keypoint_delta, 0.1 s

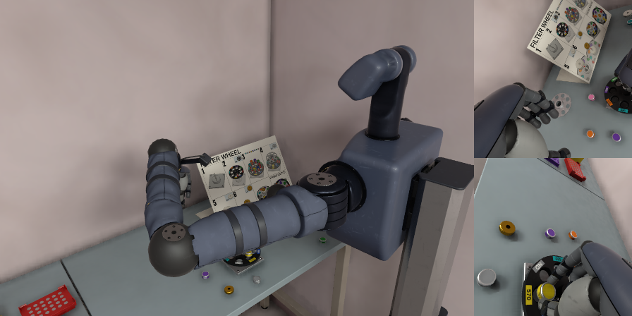R 17 824 1019, 0 100 1, -98 0 -19, 10, tips 15 29 124, 15 63 126, 7 45 62, -10 43 56, -22 42 51. L -170 570 943, 0 100 0, -7 0 -100, 42, tips 15 -18 125, 21 -75 125, 4 -75 125, -12 -76 122, -27 -78 109. Camera 891, -1 42 91, 100 3 0

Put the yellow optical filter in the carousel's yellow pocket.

R500505500490500498510500502t501512497i502489497m500500500r500499500l501499501 L500500500501500505500500496t500500499i500500500m500500500r500500500l500500500
